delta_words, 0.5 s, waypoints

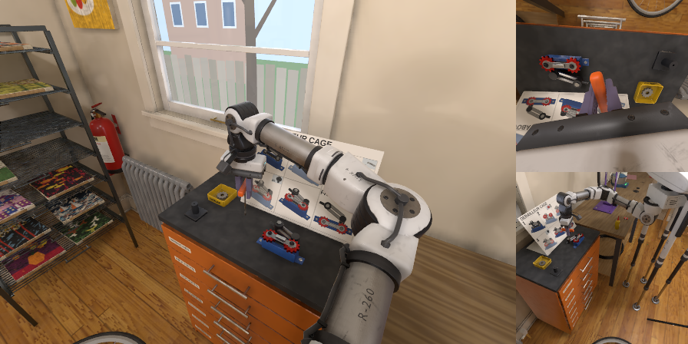R -38 419 534, 0 100 1, -96 -1 27, 15. Base. Head -8 33. Camera 594, 0 55 84, 100 0 0

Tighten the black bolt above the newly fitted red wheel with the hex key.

R right 71 down 6 near 38 ccw 8 close 15 B500500500
